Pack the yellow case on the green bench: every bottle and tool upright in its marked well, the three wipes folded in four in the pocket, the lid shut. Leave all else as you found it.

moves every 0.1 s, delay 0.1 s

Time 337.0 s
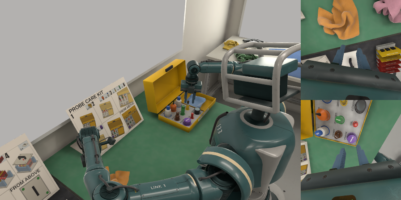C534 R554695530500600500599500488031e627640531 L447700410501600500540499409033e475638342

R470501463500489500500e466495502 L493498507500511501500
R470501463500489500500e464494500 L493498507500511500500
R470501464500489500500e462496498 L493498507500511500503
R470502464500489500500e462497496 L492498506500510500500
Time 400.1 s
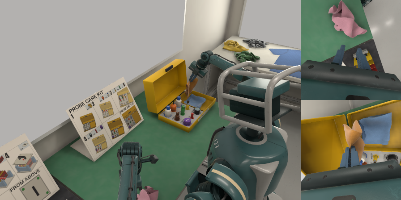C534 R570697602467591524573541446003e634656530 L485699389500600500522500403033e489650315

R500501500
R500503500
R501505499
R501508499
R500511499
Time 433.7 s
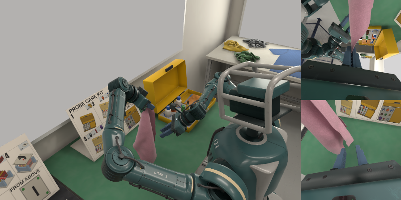C534 R513698472429570511515500599028e594657528 L503654464559571539445500584002e477636371

R491506499
R489508499
R489509500
R490508501
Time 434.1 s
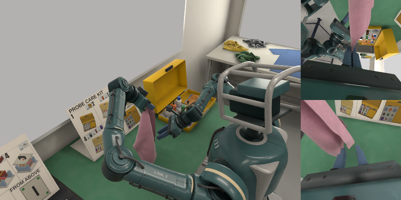C534 R509702472429570511515500599028e591659527 L503654464559571539445500584002e477636371

R491508501
R492508501
R492507501
R492507501
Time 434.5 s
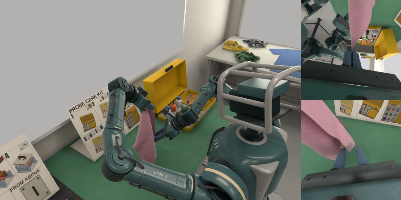C534 R505705473429570511515500599028e589661527 L503654464559571539445500584002e477636371

R492507501
R493507501
R494506501
R495504500
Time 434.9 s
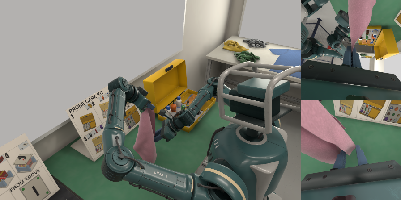C534 R502708473429570511515500599028e587663526 L503654464559571539445500584002e477636371

R497503500
R498502500
hold
R500500500
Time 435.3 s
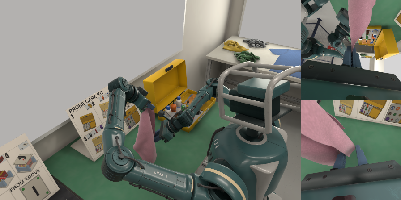C534 R501709473429570511515500599028e586664526 L503654464559571539445500584002e477636371

hold
hold
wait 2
R500500500500500500494
hold
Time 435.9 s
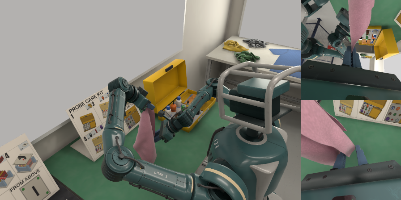C534 R501709473429570511515500599028e587664526 L503654464559571539445500584002e477636371

hold
hold
R500500500500500500490
hold
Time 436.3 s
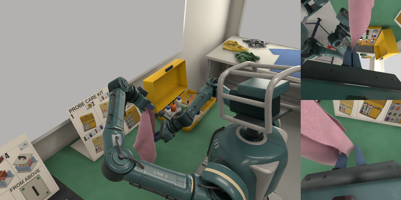C534 R501709473429570511515500599018e587664526 L503654464559571539445500584002e477636371

hold
hold
R500500500500500500494
R500500500500500500494
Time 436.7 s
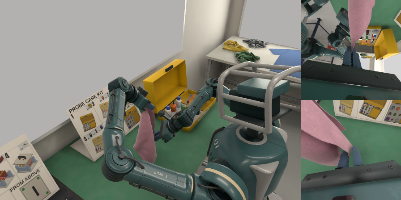C534 R501709473429570511515500599008e587664526 L503654464559571539445500584002e477636371

hold
R500500500500500500495
hold
hold
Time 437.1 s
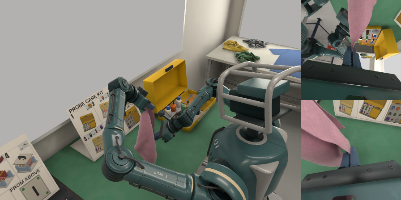C534 R501709473429570511515500599002e587664526 L503654464559571539445500584002e477636371

hold
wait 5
R501499501 L500500499
R502497503501499499500 L501500498500499500500
R504494506503497497500 L502500496
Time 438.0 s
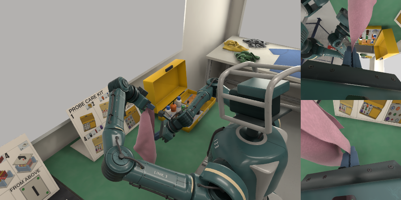C534 R501709474429570511514500599002e587663526 L503654463559571539445500584002e477636370

R507491509504496495500e507483502 L502501493500499500500
R510489513505494493500 L502501491500498499500
R513488514506493491500 L501501490500498499500
R516486514506493491500 L500502491500498499500
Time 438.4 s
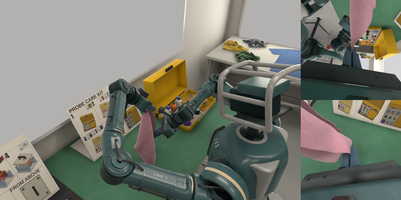C534 R505705478435575510506492599002e592656528 L504654460558570540443500582002e476636366

R518485512506493491500 L499502492
R519486511506493490500 L498502493500498500500
R519486510507493490500 L497503493500498500500
R519486509507493491500 L497503494501498499500
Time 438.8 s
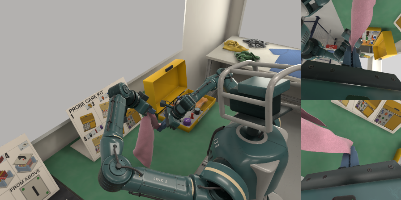C534 R513698483445583510493484598002e599649529 L504655457558570542441500581002e476637361

R519486508506493491500 L497504496501498499500
R518487506506493490500 L498505497500498499500
R517488506507493490500 L500506497500498499500
R516489506507493491500 L502506497
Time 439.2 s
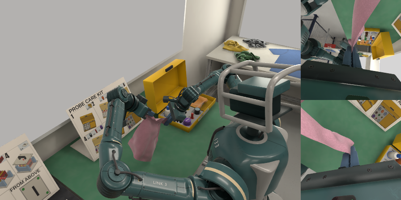C534 R521692486456589512479476595002e602643528 L503657455557569544439500579002e475639358

R514489506506493491500 L504506497500498500500
R513489506506493491500 L505507498500498500500
R513489505507493491500 L504507497
R513489505507493491500 L504508497501499499500
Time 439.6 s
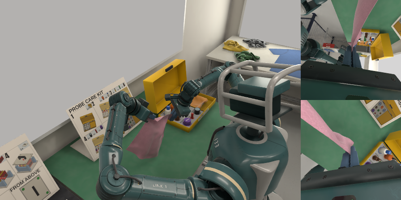C534 R528687488466593517465471589002e603639527 L505660454556569546437500577002e475640356

R514489505506493490500 L505508497501498499500
R514489505506493490500 L505507498
R513488504507492491500e501488494 L506508497500498500500
R512489504506493491500 L506508497
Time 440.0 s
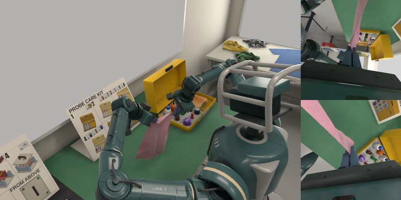C534 R534682490477595522451469582002e604635526 L507663453556568548435500576002e475642353

R513489504506493491500 L506508498501498499500
R513489503507493491500 L507508499
R513489503507493491500 L507509498500499499500
R512489503506493491500e500486493 L507509498500498500500
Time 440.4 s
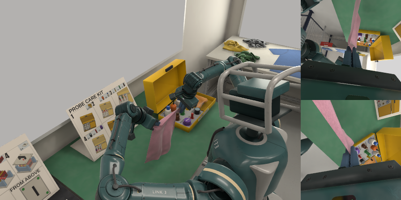C534 R540677492487595529438469572002e603631524 L510667452556566550433500574002e475644351

R511490502506493491500e502481491 L507509498500498500500
R509492501505494492500e502484492 L506507498
R507494502504496494500e502488493 L505506499500499500500e501498497
R505496502503497496500e503490495 L503505499
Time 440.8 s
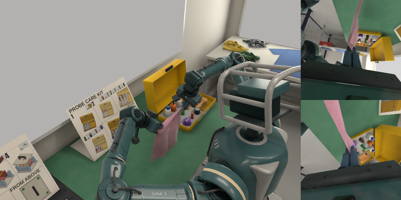C534 R544673492496593536428472563002e604624520 L513670451555566551432500573002e475645349

R504497501e503492496 L501503499
R502499501501500499500
R501500501500500499500
hold
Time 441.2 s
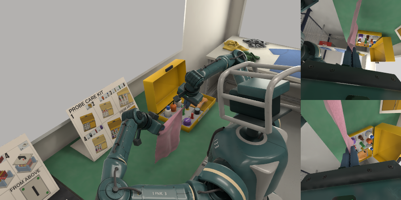C534 R545672492498592538425473561002e604622519 L514671451555566552431500573002e475645349

hold
hold
hold
hold
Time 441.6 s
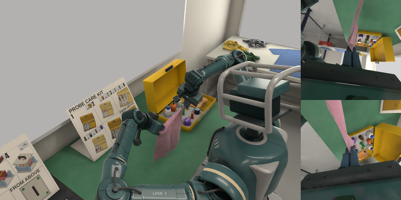C534 R545672492498593538425474561002e604622519 L514671451555566552431500573002e475645349

hold
hold
hold
hold
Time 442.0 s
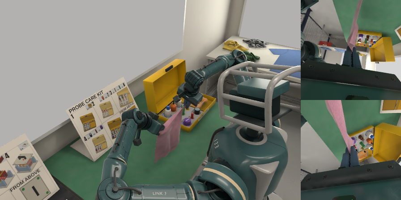C534 R545672492498593538425474561002e604622519 L514671451555566552431500573002e475645349

hold
L499501499
R501502500 L500503498
R502504499 L501506498
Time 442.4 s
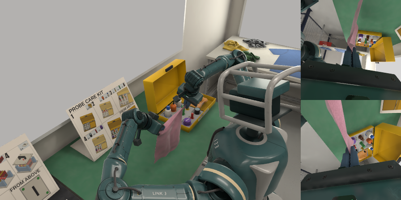C534 R545672492498593538425474561002e604622519 L515672451555566552432500573002e475645349

R504507497 L502512497
R505509496 L503517496
R504512496 L504522496
R503514496 L503525496
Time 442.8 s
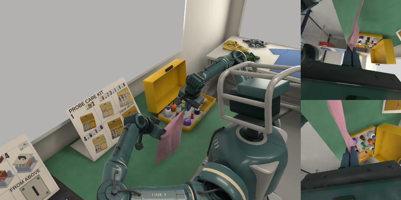C534 R547676490498593538425474561002e604623519 L517679450555566552432500573002e474648348

R502514497 L502523497
R501513499 L500520498
R499512501 L497517500500499500500
R496511504500500500500 L494513503
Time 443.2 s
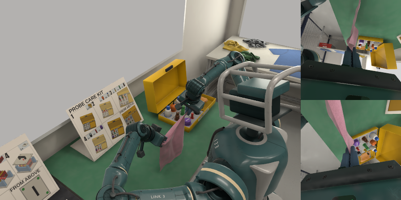C534 R547681489498593538425474561002e602625520 L517687450555565552431500572002e474651347

R490510508501500499500 L489511506501500499500
R486509511 L485509509
R483508513501501499500e492504500 L482508511501500499500
R482507515e492503499 L481507512501500498500e498505509
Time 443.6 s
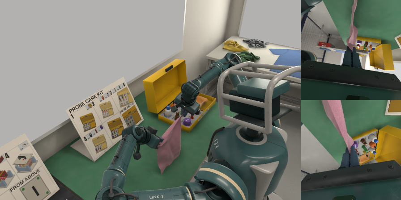C534 R541685494500592539425474561002e598627520 L512691454556563554431500573002e473655350

R482508514501500499500 L482508511501500498500
R483509512 L484509510
R485509511501500500500 L485510509501499499500
R487510510501500499500 L486510508
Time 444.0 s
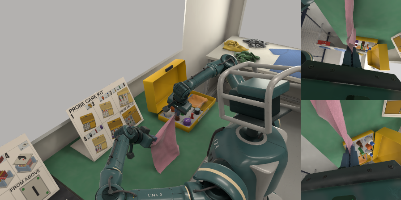C534 R534689499502591540425475561002e594629520 L505695458558560555431500573002e472658354

R487511510 L487510508501500499500
R487512510501501499500 L487510508
R487512510 L487511508501500500500
R488512509501500499500 L487510507501500499500
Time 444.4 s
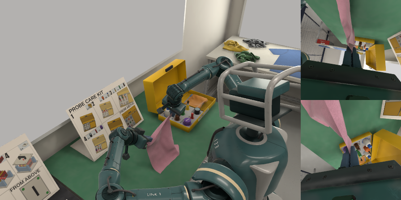C534 R529694503504591542425476561002e589632520 L500699462559559556431500573002e472662357

R488512509 L488510507
R488512510 L488511507501499499500
R489514510501500499500e492505498 L488511507
R489514509 L489511507501500499500
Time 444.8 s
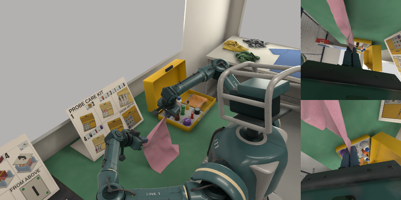C534 R524699507506590543424476561002e585634519 L495704465560557557431500572002e472666360

R488514508501501499500 L489512506
R489514508 L490512506501500499500
R490514508501500499500 L490511506
R491515508 L491511505
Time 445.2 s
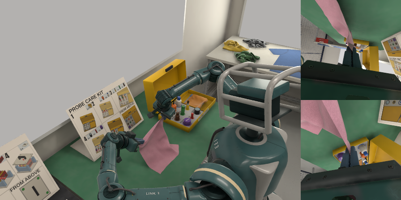C534 R519705511508589544424477561002e581638518 L491709468561555557431500573002e472670364

R492513506 L492510504501499499500e500503507
R494510505501500500500 L494508503e500503505
R496506503 L496505502
R497504502500500499500 L498503501500500500500
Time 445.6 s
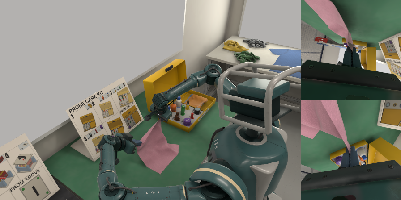C534 R517710513509589545424477561002e578640518 L488713470561553558431500572002e472672366

hold
L499501500
hold
hold
R499500501 L499500500
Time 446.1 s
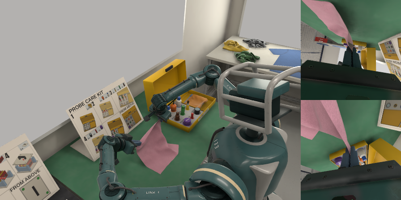C534 R516710513509589545424477561002e578641517 L488713470561553558431500572002e472672366

R498500502 L498500501
R497500503 L496500503
R495501504 L495500504
R492501506 L494501504
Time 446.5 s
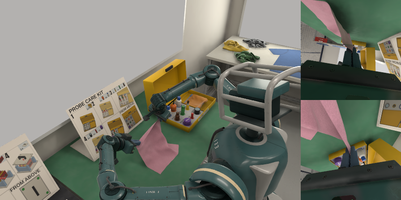C534 R515711514509589545424478561002e577641517 L486713471561553558431500572002e472673368

R491500508 L493501505
R490500508 L491501506
R490501509 L491501507
R490501509 L492501506
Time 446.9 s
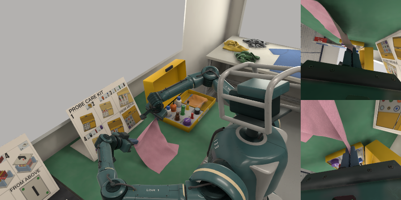C534 R511711518510589545424478561002e575643516 L483714474561553558431500573002e473673372

R491501508e495498496 L492501506
R492500506e496499497 L493501505e502505508
R493500505e497501498 L494501503e502507506
R496501504 L496501502
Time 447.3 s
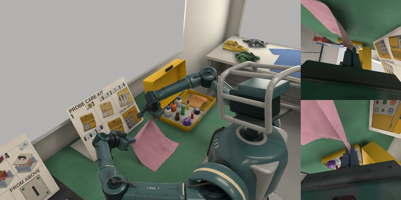C534 R507711521509589545424478561002e572643515 L480714476561553558431500573002e474675375

R498500503 L497500502
hold
hold
hold
R501500499500501501500 L501500498
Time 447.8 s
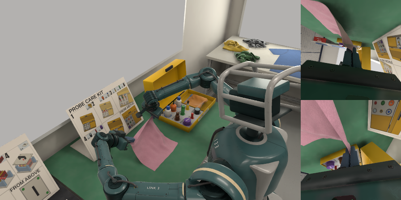C534 R506711521509589545424478561002e572643514 L479714477561553558431500573002e474675376

R503500498 L502500498500501500500
R506499496501501502500 L504501496
R509500494501502503500 L506501495499502500500
R511501492501503504500 L507500494499503501500
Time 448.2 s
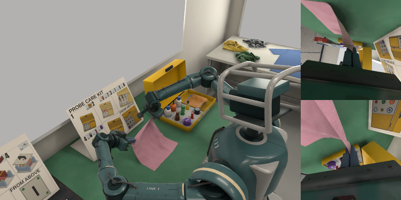C534 R509711519507589546426474562002e574642516 L481714475562553557432500574002e474676374

R513501491502504504500 L509500493499503501500
R514501491502504504500 L510501492500503500500
R514501491501504504500 L510501492500504500500
R512501491501504505500 L510501492499504501500
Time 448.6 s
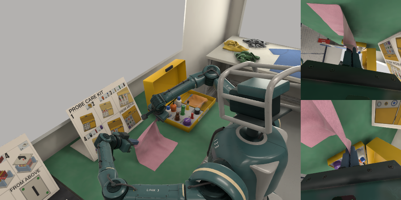C534 R514712515504588548432468566002e578641518 L486714472565554554436500577002e473676372

R512501492502504505500 L510501491499504501500
R511503492502504505500 L510502491500504500500
R510506492502505505500 L510505492500504500500
R510509493502505506500e503499501 L509507492499504501500
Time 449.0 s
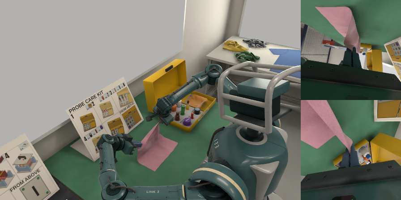C534 R519713511501586550439460569002e581641519 L490715468568554550441500581002e473676370

R510510493502505506500 L509508492499504501500
R510510493502505506500 L509508493499505500500
R509512494502505505500 L508509493499505500500
R508512494502504505500 L508509493500504501500e500500497
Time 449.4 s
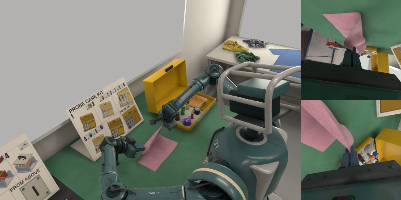C534 R523718508497584553448453572002e581642520 L494719465571555544447500585002e473678369

R508511494502504506500 L508509492500504501500e500500496
R508511494502504506500 L508509493500504501500e500501499
R508512494502504505500 L508510493499504500500
R508512494502504505500 L507509493499504500500
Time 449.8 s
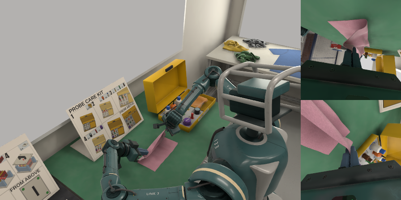C534 R527723506493582557457446573002e580645520 L498723462573556540452500588002e473678368

R507511495502505505500 L507509493499504501500
R507511495502505505500 L507509493500504501500
R508511495502504505500 L507509493500504500500
R508510495502504506500 L507509493499504500500
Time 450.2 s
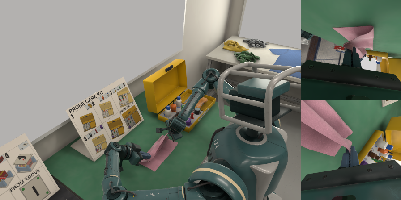C534 R530728503491580560466441573002e579648520 L501727459574556536457500590002e474680368

R508510496502504506500 L507509493499504501500
R507510496502504505500 L507509493500504501500
R507510496502504505500 L506509493500504501500
R507508497502504504500 L504507494499503501500
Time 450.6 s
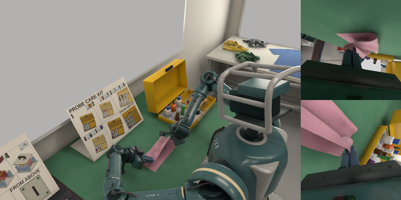C534 R533732501488577563476436573002e577652520 L505731456576557531462499593002e474682367

R506506498501503503500 L503505496499502500500
R504504500501503502500 L502504496499502500500
R502502501 L501503497
R501501501500501501500
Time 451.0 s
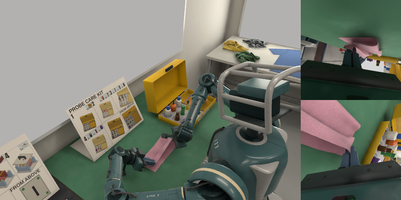C534 R535734500488575565480434573002e576654519 L506733455577557529465500594002e474683367

hold
hold
L498500499
hold
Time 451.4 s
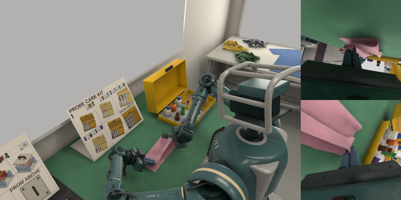C534 R535734500487575564481434573002e576655520 L506733455577557529465500594002e474683367

hold
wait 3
R500498502 L498499499
R500496502 L497497500
R499494503 L496494501500499501500
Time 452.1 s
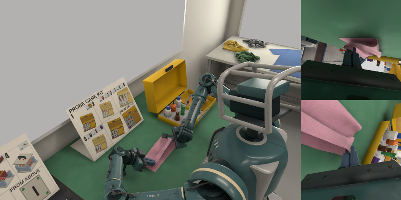C534 R535733500487575564481434573002e576654520 L506732455577557529465500594002e474683368

R498491504e503491501 L496492502500498500500
R496488505e503489500 L494489503500497500500
R495486506 L492487505500497500500
R494485507 L491487506500497500500
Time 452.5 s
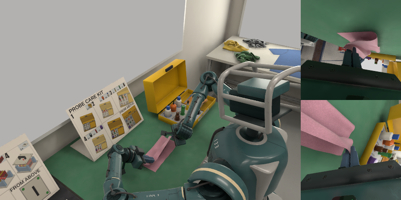C534 R533729501487576564481435573002e577650520 L504728457576557532461500592002e474681367

R492484508 L490487507500496499500
R491484508500500498500 L489487507499496499500
R490485509500499497500 L489487507500496500500
R488485510499498496500 L488487509500495500500
